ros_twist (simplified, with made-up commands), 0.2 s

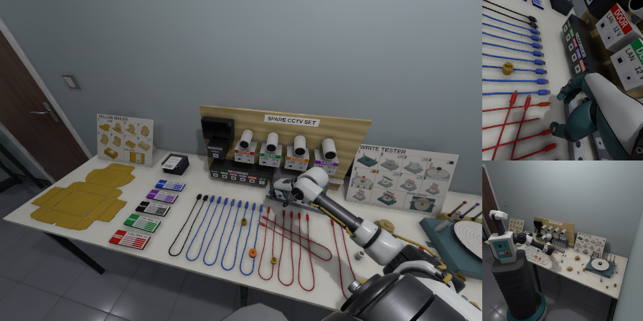R 433 -415 124, 0 0 -100, 97 25 0, 41, tips 15 19 124, 24 75 126, 6 75 125, -10 40 66, -21 39 59. Base. Camera 70 -44 738, 70 -35 -62, -45 -89 0

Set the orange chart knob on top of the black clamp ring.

twist: {linear: {x: -0.010, y: 0.020, z: -0.006}, angular: {x: 0.00, y: 0.00, z: 0.04}}
gripper: {position: 0.042}
thumb: {thumb_x: 0.000, thumb_y: 0.000, thumb_z: 0.000}
index: {index_x: 0.000, index_y: 0.000, index_z: 0.000}
middle: {middle_x: 0.000, middle_y: 0.000, middle_z: 0.000}
ring: {ring_x: 0.000, ring_y: 0.000, ring_z: 0.000}
little: {little_x: 0.000, little_y: 0.000, little_z: 0.000}
cmd_vel: {linear: {x: 0.000, y: 0.000}, angular: {z: 0.00}}
